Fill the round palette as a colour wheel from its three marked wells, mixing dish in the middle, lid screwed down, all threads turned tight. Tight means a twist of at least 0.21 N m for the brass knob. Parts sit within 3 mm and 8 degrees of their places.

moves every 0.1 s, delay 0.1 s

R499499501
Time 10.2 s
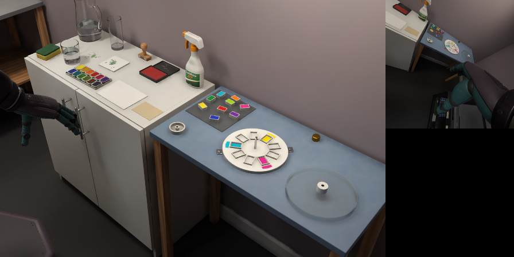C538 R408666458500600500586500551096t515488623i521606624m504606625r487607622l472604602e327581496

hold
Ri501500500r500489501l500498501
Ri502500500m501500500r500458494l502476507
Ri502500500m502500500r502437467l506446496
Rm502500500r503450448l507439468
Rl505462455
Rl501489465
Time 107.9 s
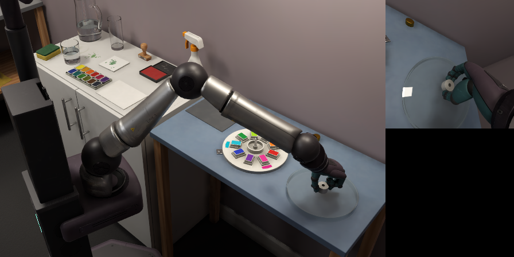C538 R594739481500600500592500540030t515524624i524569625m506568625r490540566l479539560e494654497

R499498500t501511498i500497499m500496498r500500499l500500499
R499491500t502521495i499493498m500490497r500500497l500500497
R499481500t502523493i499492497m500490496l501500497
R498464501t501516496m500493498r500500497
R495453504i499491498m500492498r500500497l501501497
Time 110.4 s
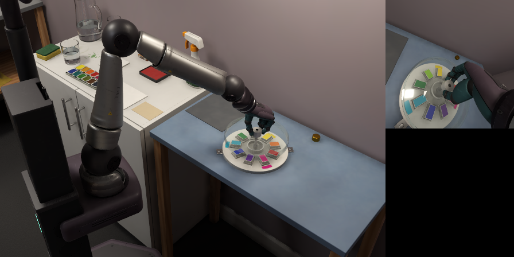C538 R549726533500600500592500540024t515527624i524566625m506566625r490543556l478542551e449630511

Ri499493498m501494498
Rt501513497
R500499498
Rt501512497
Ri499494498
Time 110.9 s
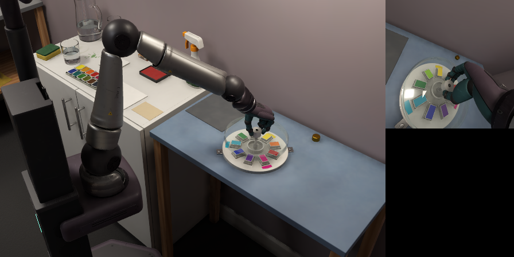C538 R549726533500600500592500540024t515527624i524566625m507566625r490543556l478542551e449630511

hold
hold
R499500499t501513497
R499502499
R499503499
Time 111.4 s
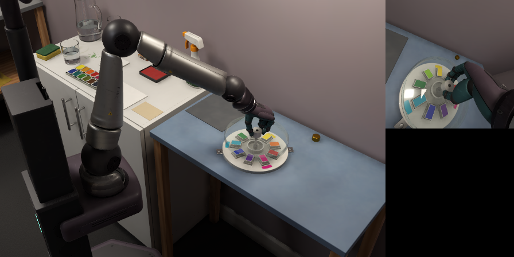C538 R549726533500600500592500540024t515527624i524566625m507566625r490543556l478542551e449630511

R500504499
R500505499
R500506499
R499510499
R499514499
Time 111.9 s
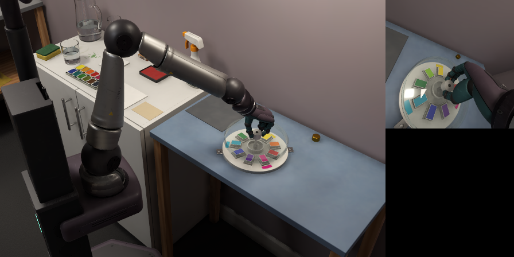C538 R549729533500600500592500540024t515527624i524566625m507566625r490543556l478542551e451631512

R499517499
R500517499
R500513499
R499508499t501510498i499495499m500495498
R499503499t500503499i500498499m500498499
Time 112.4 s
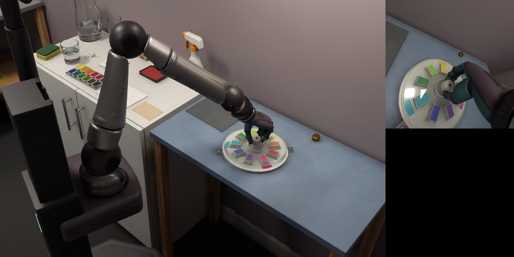C538 R549735533500600500592500540024t515527624i524566625m507566625r490543556l478542551e454632512

R499500500t500499500i500501500m500501500
R499494500t500497500i500503500m500503500
R501485500t500495500i500505500m500505500
R507472501500503500500t500492500i500508500m500509500r500498503l500498504
R515464503500505500500t500497500i500504500m500504500r501497504l500499503e490502513
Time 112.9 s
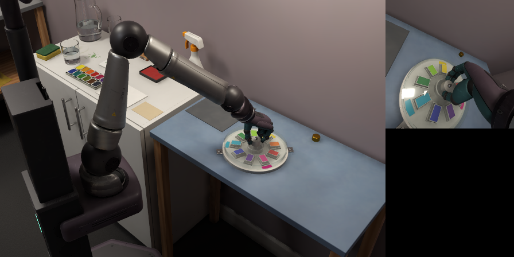C538 R549733533500600500592500540033t515522624i524570625m507570625r490543556l478542551e452631512

R529469508500507500500r500500505l501498505e503509523
R542480511500508500500r500499503l501500503e519518531
R555490514500510500500r500500502l500500503
R561496516500511500500r500500502l500500502
R565498517500511499500r500500502
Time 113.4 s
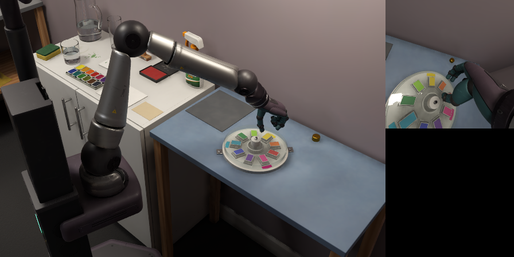C538 R565723537500600500596501530038t515520624i524573625m507573625r490541562l478540557e460639524

R565499517500511499500r500500502l500500501
R566499517501510499500r500500502l500500501
R565501517501510499500r500500502
R560505516501510499500
R551513514500509499500
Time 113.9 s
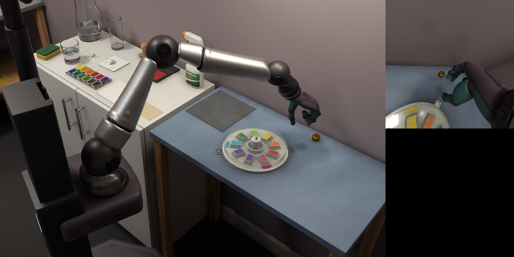C538 R592723544500600500599500515038t515520624i524573625m507573625r490541565l478540558e481658533

R536526510500509499500l501499501
R522537506500508499500e521539510
R510537503501507499500e511528511
R504530501
R500518500
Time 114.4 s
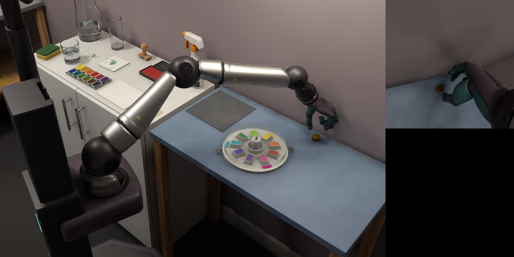C538 R605735548500600500600500503038t515520624i524573625m507573625r490541566l479539559e490673537

R500508499500501500500
R499503499
hold
hold
hold
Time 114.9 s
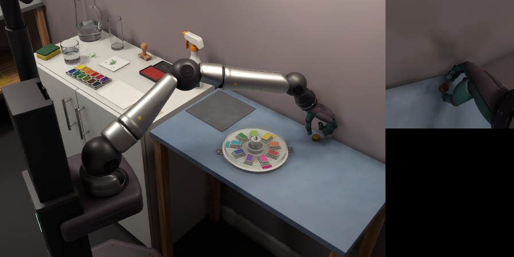C538 R605739548500600500600500501038t515520624i524573625m507573625r490541566l479539559e490674537

R499504499
R499509499
R499513499
R499513499
R499509499
R499505499t500506500i500495500m500495500
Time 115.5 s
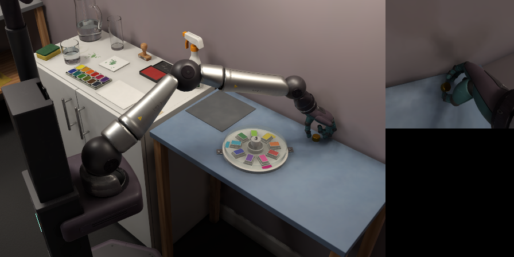C538 R605743548500600500600500501038t515520624i524573625m507573625r490541566l479539559e490675538

R499502499t500504500i500497501m500497501
R499501499t501507499i499498500m500498500l500500499
Rt500504500i500496500m500496500l500500501
Rt500504500i500494500m500495500l500500501
Rt500503500m500495500
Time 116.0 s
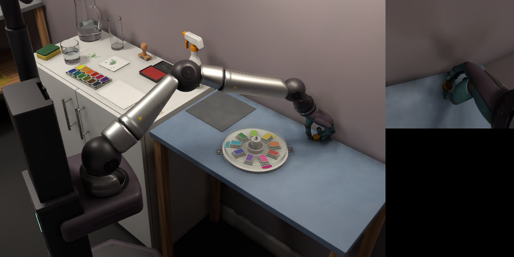C538 R605744548500600500600500501026t515527624i524568625m507568625r490541566l479539560e490675538

Rt500504500i500495500m500495500
Rt500505499i499497499m500498499l500500499
R500498499t501513496i499495498m499495497r500500498l501500497
R499492499t502520493i498492497m499492496r500500497
R498484497500499500500i499491497r500500497l501501497
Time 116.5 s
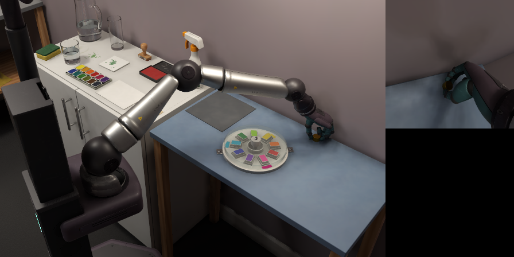C538 R605744548500600500600500501020t515530624i524565625m506565625r490541564l479539558e490675538

R495477495500495500500t501515496m500493498r500500497l501500497
R492476492500490500500t501511497i499492498m500494498r500500497l501500498
R491478490500484500500t501512497i499491498m500493498r500500497l500500498
R492480490500480500500t501515496r500500497l500500498
R492482491501477500500t501517495i498490497m500492497l500500498
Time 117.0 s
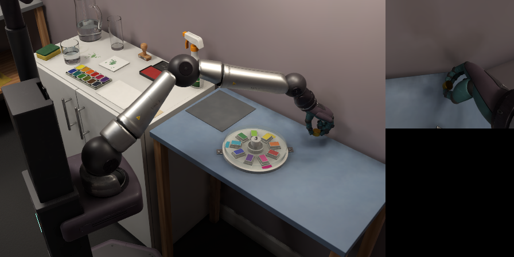C538 R602735545500600500599500517020t515530624i524564625m506564625r490540559l479540554e489666532

R492483491501475500500t502518494i498490497m500492497r500501497l500501498
R491484492501475500500e505483472
R490485492500475500500l500501499e505487474
R489486493500475500500e505489475
R487487492500475500500r499501499l500501499e504490475
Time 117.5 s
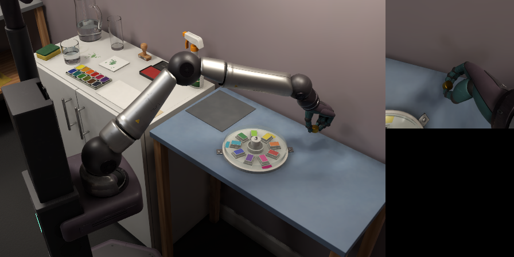C538 R599729542500600500586500550019t515530624i524565625m506564625r490541557l479541552e490659520

R485489493500475500500e504492476
R484491493501475500500e504493478
R483494495501474500500e504496480
R482495495501474500500
R481497496500475500500
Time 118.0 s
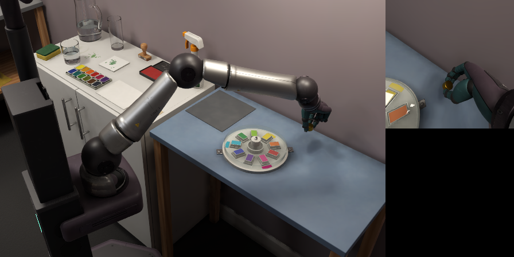C538 R592726540500600500563500578019t515530624i524565625m506564625r490542556l478542551e492656511

R481498496500475500500
R481499496500475500500
R481499496500475500500
R481499496500475500500
R481499497501475500500
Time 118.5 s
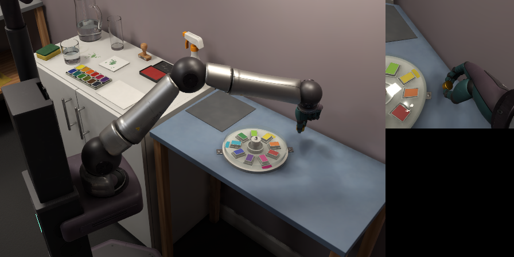C538 R585726538500600500531500595019t515530624i524565625m506564625r490542556l478542551e493656506

R481499496501475500500
R481499496500475501500
R480499497500475501500
R481499497500475500500
R480500497500475500500
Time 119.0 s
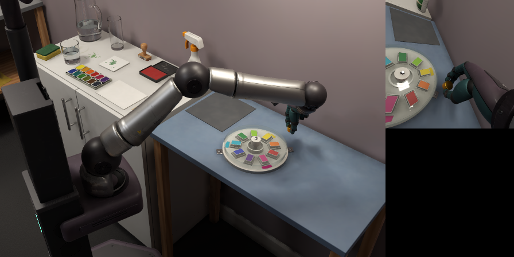C538 R577726537500600500495500600019t515530624i524565625m506564625r490542556l478542551e496658503

R481499496500475500500
R481499496500475501500
R481499496500475501500e506509504
R481499497500475500500
R480499497500475500500
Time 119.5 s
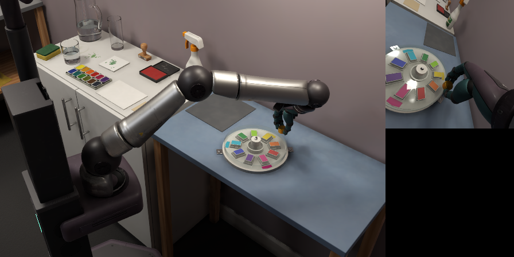C538 R569726536500600500459500591019t515530624i524565625m506564625r490542556l478542551e498660503

R481499497500475500500
R481499497500475501500
R481499497500475501500
R481499497500475500500
R480499497500475500500
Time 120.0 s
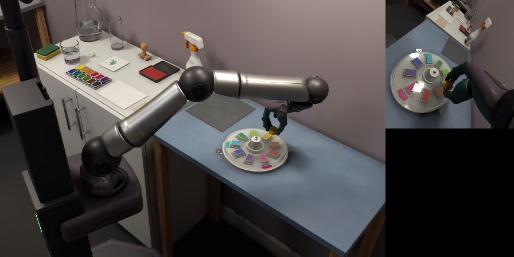C538 R562726535500600500429500571019t515530624i524565625m506564625r490542556l478542551e498661504

R480499496500475500500
R481499496500475500500
R481499496500476500500
R481500497500476500500
R482501497500477501500
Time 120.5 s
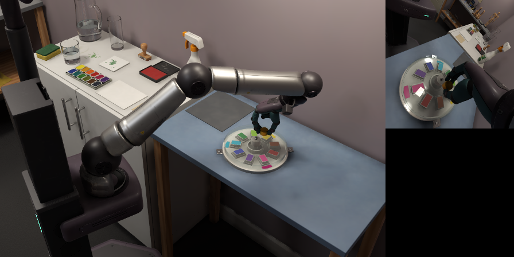C538 R554726533500600501409500542019t515530624i524565625m506564625r490542556l478542551e496659507

R484502497499482501500
R486503497499488500500
R490502498
R494501499500497500500
R498500499
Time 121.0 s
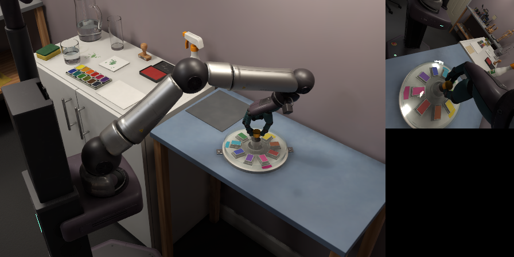C538 R549727533500600500403500525019t515530624i524565625m506564625r490542556l478542551e494657509

hold
hold
R500501499
R500502499
R501504499
R500504499
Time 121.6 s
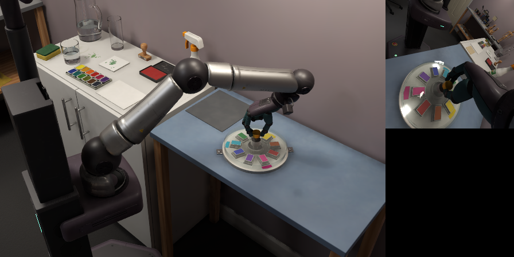C538 R549728533500600500403500525019t515530624i524565625m506564625r490542556l478542551e494658509

R500504499
R499504499
R499504500
R499503500500503500500e500501503
R499502500500517500500e496495498
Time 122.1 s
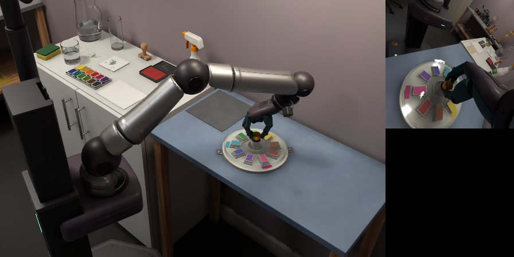C538 R549730532500600500403500525020t515530624i524564625m506564625r490542556l478542551e495658509

R499500499500534499500
R499500499500551499500
R499500499500563500500
R499500500501569500500e465464487
R500500500501572500500
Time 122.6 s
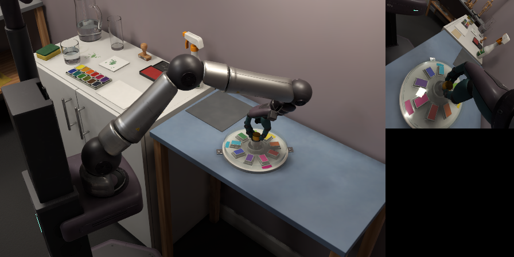C538 R549730532500600499434500575019t514530624i524564625m507564625r490542556l478542551e487648504

R500500500500572499500
R500500500500572499500
R500500500500572499500
R500500499500572499500e446474508
R500500499500567499500
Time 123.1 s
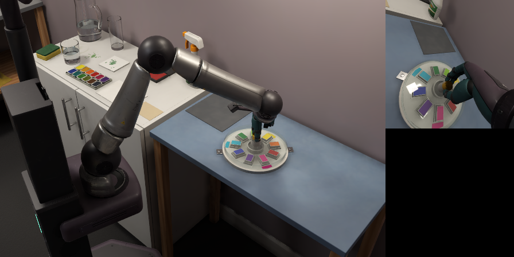C538 R549730533499600500531500595019t515529624i524563625m506563624r490542556l478542551e466634503

R499500499500562499500
R499500499500556499500
R500500500499551499500
R500501500499548499500e470509552
R500501500499546499500
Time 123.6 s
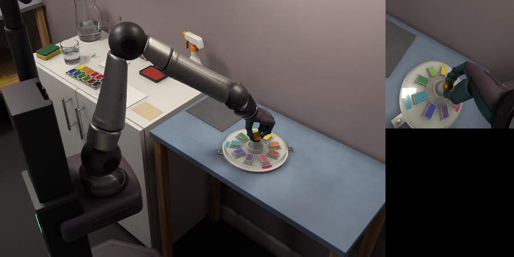C538 R549730532499600501592501538019t514529624i524564625m507563625r490542556l478542551e450631514

R500501500499547499500
R500499500498544499500
R500499500498531499500
R501499500e489525538
Re496512517
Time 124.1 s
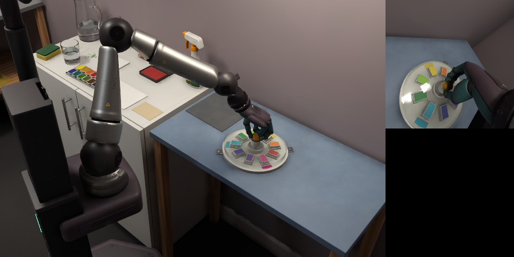C538 R549730533500600501598500481019t514529624i524564625m506563625r490542556l478542551e440643540

Rt504519495r500501500
hold
Rt504517495i499492497m499494498
R500500500499488501500t501508498i499496499m500498499
R500501500499472501500t499500500i500501500m500501500r500499500
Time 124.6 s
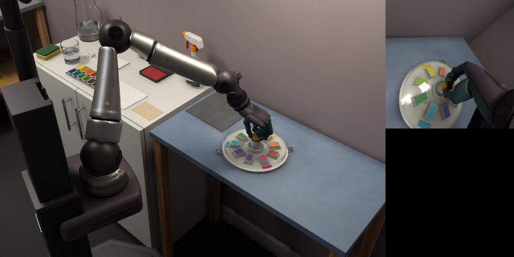C538 R549730533501600501598500478019t515529624i524563625m506563625r490543556l478542551e440644541

R500500499499460501500t499498500i500503500m501503500
R500499500499455500500t499496500i500504500m500505500e528466422
R500496500500455499500t500494500i500506500m500507500r500499502l500499502
R499495501500453499500i500505500r500499506l501498505e527487442
R500495500501449499500t501498500i500503500m500503501l500499504e529495455
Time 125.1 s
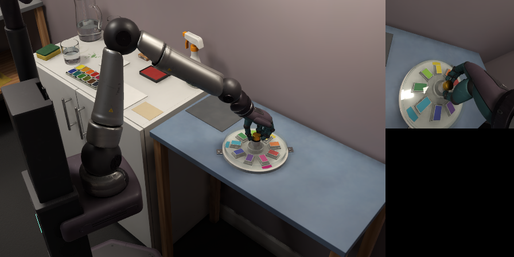C538 R549731532498600500595502532031t514523624i524570625m506569625r490541557l478541552e451631512

R500495500501444499500e533503468
R501496500502438499500r500500502l500500502e541510478
R500497500502432499500r500500502e548517486
R500498500502429500500r500500502
R499499499501427500500r500500502l500500502
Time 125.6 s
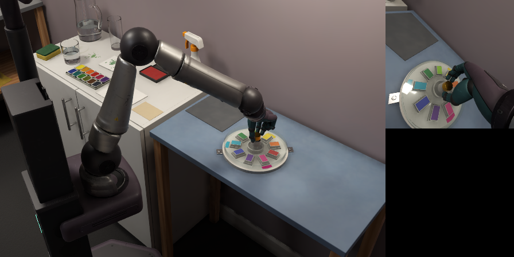C538 R549730533500600499539501592034t515522624i524572625m506571625r490541563l478540557e468635503

R499499498501427501500r500500502
R499499498501427501500
R499499498500427501500l501500501e549541509
R499500498500427501500
R499500498499433501500
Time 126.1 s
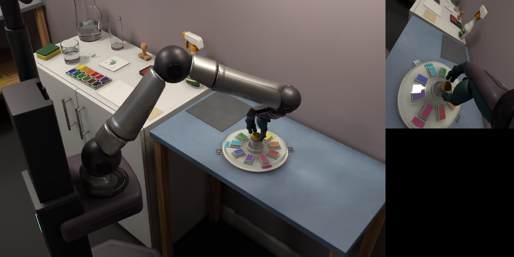C538 R549729533501600501440500580034t515522624i524572625m506571625r490541565l478540559e488649504

R499500498499442502500t500504500i500496500m500495500l500499501
R499499498499460502500t500505500i500491500
R499499499499476501500i500496500m500495500
Rt500504500i500495500m500495500
R499500500499498500500t500504500i500501500
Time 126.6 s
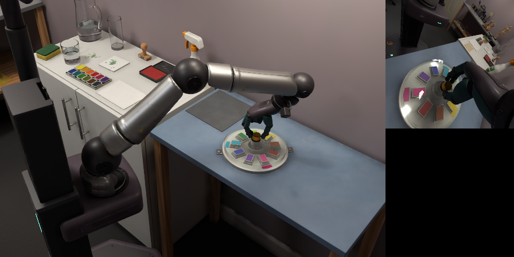C538 R549729533500600501404500527025t515526624i524566625m506566626r490541566l478539560e494657508

R499500500500514500500t500503499i500498499m500498499l501500499
R499500499500532500500t501509498i499496499m500496498r500500498l501501498e492488492
R499500499500550500500t501512497i499494499m500495498r500500497l501500497
R499499499500562500500t501510497i499495499m500496498r500500497l501500497
R499499499500569500500t502511497r500500497l501500497
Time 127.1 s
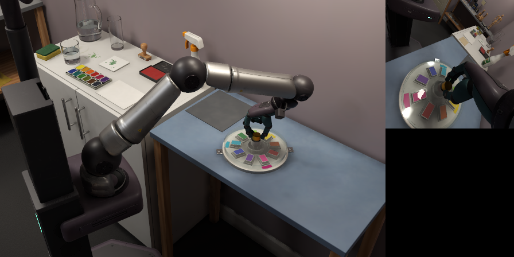C538 R549729533500600500419500559022t514528624i524564625m507564625r490541563l479539557e490651505

R499499499501572500500t503512497i499495499m499495498r500500497e457461491
R499499499501573500500t503513497r500500497l500500498
R499499500501573500500i499494498r500500497l500500498
R499499500500574500500l500500498
R499499500500573499500r500501497l500501498
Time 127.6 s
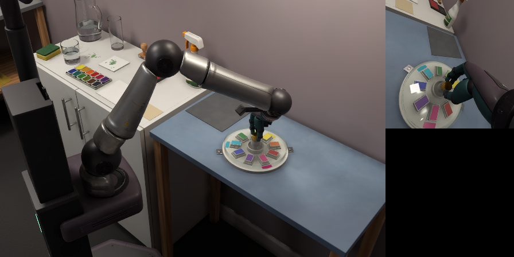C538 R549729533499600500508500600021t514528624i524564625m506564625r490540559l479539554e470636502

R499499499500569499500
R498499499500563499500
R498499499500558499500i499495499r499501499l500501499e461492523
R499499500500552499500
R499499500500549498500
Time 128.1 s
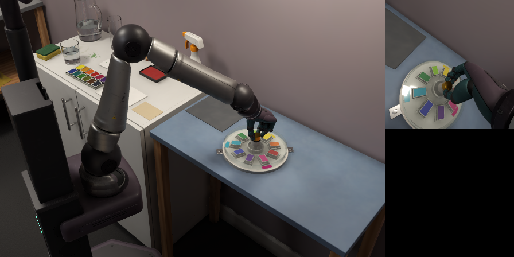C538 R549730532498600499585502553021t514529624i524565625m506564625r490542557l478541552e453631509

R499499500500547498500e469517564
R500499500500548499500
R500498500499542499500t502508498i499495499m500496499r500501499l500501500
R500498500499516498500t500502500i500499500m500499500r500501500l500501500
R500499500499486499500t500499500i500502500m500501500r500499500l500499500
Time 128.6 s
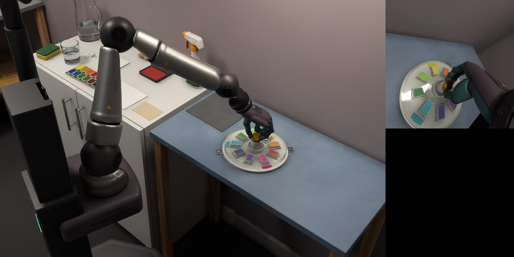C538 R549730533499600500600501491021t514529624i524565625m506564625r490542556l478542551e442639534

R500499499500466499500t500497500i500504500m500503500r500499500l500499500
R500498499500459499500t500495500i500506500m500506500r500499501e525475432
R499496500501457499500t500495500r500498503l500500503
R499496500501454499500t501497500r500499506l501499503
R500496499501450499500m501501500l501498504e529498462
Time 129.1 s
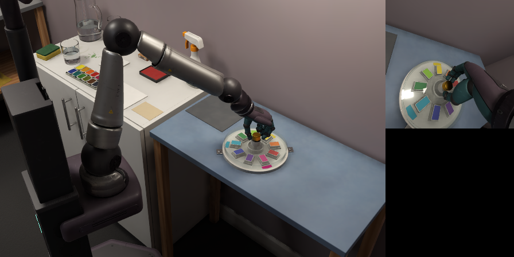C538 R549730533499600499593501537033t514523624i524571626m506571625r490540558l478541553e452631510

R501496499501445499500r500500503l501499504
R500498500501439499500r500500502l501500504
R500499500502433500500r500500502l501500503
R500499499502429500500r500500502l500500502
R499500499501427501500r500500502
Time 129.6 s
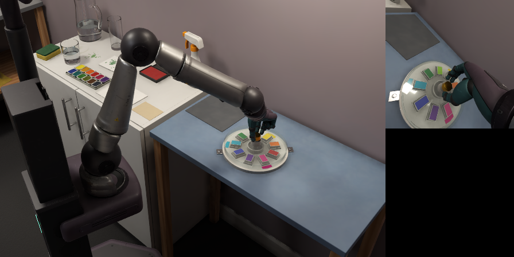C538 R549729533500600499535501594034t515523624i524571626m507571625r490540564l479539559e469635502

R499500498501427501500r500500502l500500501e555536501
R498501498500427501500
R499501498500427501500
R499501498500429501500
R499501498499435501500
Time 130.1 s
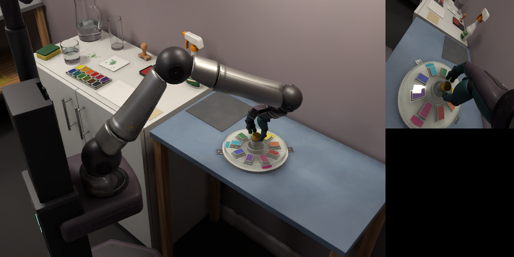C538 R549729533501600501436500577034t515523624i524571626m507571625r490540566l479539560e489650503

R499501498499446501500t500504500i500495500m500495500e522530520
R498500499499463501500
R498500500499479501500t500504500i500494500m500495500
R499500500t500503500i500494500m500495500
Rt500500501
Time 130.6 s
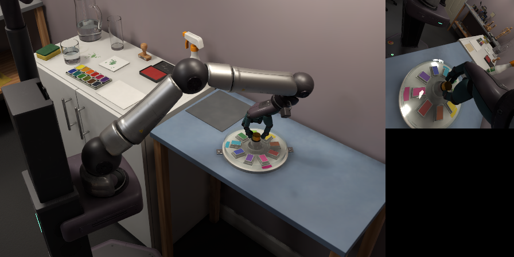C538 R549729533500600501403500526025t515526624i524566626m507566625r490540566l479539560e494658508

Rt500504499i500498499m500498499r500500499l500500499
Rt501510497i499496498m499497498r500500497l500500497
Rt501514496i499494498m499495497l501500497
Rr500500497
R499499499500511500500t501513497i499493498m500493498r500500497l501501498
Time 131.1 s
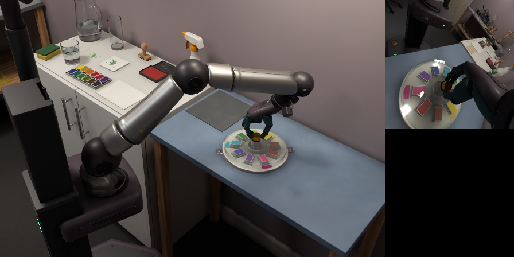C538 R549729533500600500403500525021t515528624i524564625m506564625r490540563l479539557e494658508

R499499499500527500500l501501498
R499499499500545500500m500494498r500500497l500500498
R499499499500559500500l500500498
R499499499500567500500r500501497l500500498e467464486
R499499499500571500500t502511497m500495498l500501498
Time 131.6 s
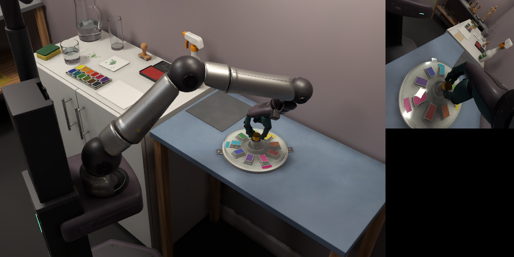C538 R549729533500600500428500569021t514528624i524564625m506564625r490540559l479540554e488649503

R499499500500572500500t503513497m500494498r500501498l500501498
R499499500501573500500r500501498
R499499500501573499500l500501499
R499499499500573499500m500495498r500501499l500501499
R498499499500569499500e447478510
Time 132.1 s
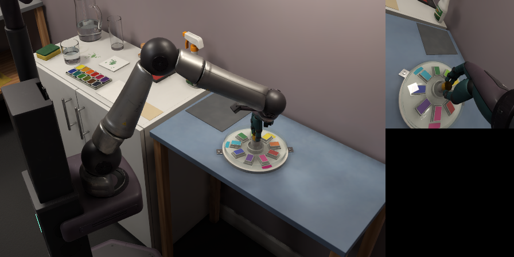C538 R549729533499600500523500597021t514528624i524563625m506563625r490541556l478541551e467635501

R498499499500564499500
R498500499500559499500r499501499
R499500500500553499500
R499500500500548499500
R499500500500545499500e471512558
